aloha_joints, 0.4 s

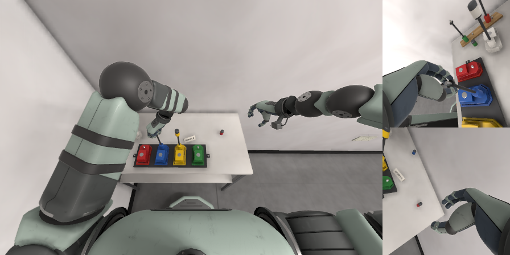R joints 169 48 6 126 24 -7 -53, 449 -272 1131, 0 1 -100, 91 42 0, 43, tips 13 11 104, 20 67 106, 6 67 105, -8 34 55. L joints 123 -17 19 89 52 -53 107, 456 172 1005, 0 1 -100, 47 -88 -1, 13, tips 14 -27 104, 20 -54 105, 5 -52 105, -8 -35 48. Torso joints 834. Base. Head 0 56. Camera 125 -3 1555, 56 0 -83, 0 -100 0
[2.143, -0.288, 0.323, 1.549, 0.905, -0.930, 1.861, 0.17, 0.014, -0.027, 0.104, 0.020, -0.054, 0.105, 0.005, -0.052, 0.105, -0.008, -0.035, 0.048, 2.945, 0.836, 0.100, 2.208, 0.411, -0.123, -0.929, 0.54, 0.013, 0.011, 0.104, 0.020, 0.067, 0.106, 0.006, 0.067, 0.105, -0.008, 0.034, 0.055, 0.834, 0.000, 0.000, 0.000, -0.002, 0.978]

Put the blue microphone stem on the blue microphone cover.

[2.290, -0.228, 0.458, 1.987, 0.880, -0.212, 1.370, 0.00, 0.013, -0.034, 0.102, 0.020, -0.051, 0.104, 0.005, -0.049, 0.104, -0.008, -0.035, 0.049, 2.944, 0.837, 0.100, 2.207, 0.410, -0.122, -0.930, 0.54, 0.013, 0.011, 0.104, 0.020, 0.067, 0.106, 0.006, 0.067, 0.105, -0.008, 0.034, 0.056, 0.835, 0.000, 0.000, 0.000, -0.002, 0.977]
